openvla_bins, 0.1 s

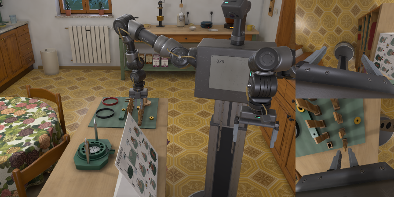R -56 54 1769, 1 91 42, 100 2 -8, 22. L 368 147 978, 2 91 42, -94 -12 31, 110. Base. Camera 932, -2 -91 -42

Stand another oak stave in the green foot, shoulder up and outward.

128 130 129 128 128 128 51 128 128 128 128 128 128 255 128 128 128
